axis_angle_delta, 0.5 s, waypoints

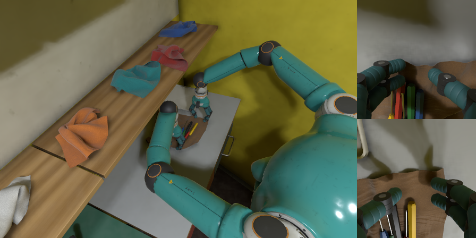R 573 -216 852, 0 1 -100, -96 -29 0, 36, tips 0 -27 146, 12 26 147, -12 26 147. L 560 5 850, 1 -3 -100, 96 30 1, 28, tips 0 23 146, 12 -22 146, -12 -22 147. Base. Camera 84 419 1659, 51 -49 -71, -74 -66 -7

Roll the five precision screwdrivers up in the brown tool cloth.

right position: -0.6 -0.2 0.0; rotation: 0.80 0.44 -0.41 0.1; gripper: 3.6; thumb: 0.0 0.0 0.0; index: 0.0 0.0 0.0; middle: 0.0 0.0 0.0
left position: 0.6 -1.2 -0.8; rotation: 0.05 -0.97 -0.25 0.2; thumb: 0.0 0.0 0.0; index: 0.0 0.0 0.0; middle: 0.0 0.0 0.0
